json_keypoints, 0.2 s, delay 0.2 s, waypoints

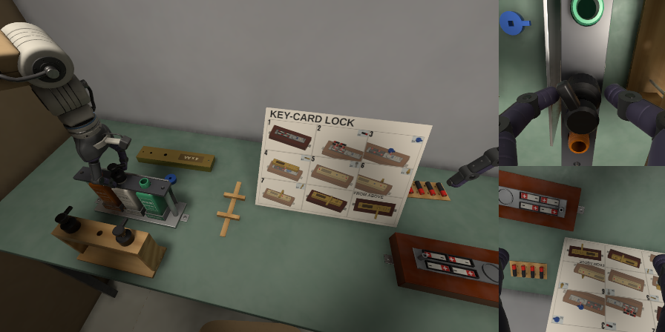R 310 -357 375, 0 0 -100, 0 100 0, 126, tips 0 -74 146, 0 74 147. L 449 361 173, 0 0 -100, -100 7 0, 40, tips 0 29 146, 0 -28 146. Base. Head 3 49. Camera 94 4 634, 66 3 -75, 5 -100 0
{"right": {"points": [310.0, -356.7, 494.5, 309.7, -429.7, 374.5, 310.0, -283.6, 374.6], "thumb": [0.0, -74.4, 146.1], "index": [0.0, 73.6, 146.7]}, "left": {"points": [449.0, 360.3, 293.3, 419.2, 362.6, 173.3, 479.1, 358.5, 173.3], "thumb": [0.0, 28.6, 145.7], "index": [0.0, -28.0, 146.4]}, "base": [0.0, 0.0, 0.000], "head": [0.050, 0.852]}

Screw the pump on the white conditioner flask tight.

{"right": {"points": [309.5, -356.9, 494.3, 309.3, -429.9, 374.3, 309.5, -283.8, 374.3]}, "left": {"points": [450.0, 360.8, 293.3, 423.0, 347.1, 173.3, 476.8, 374.7, 173.3], "thumb": [0.0, 28.9, 145.7], "index": [0.0, -28.2, 146.4]}, "base": [0.0, -0.1, 0.000]}
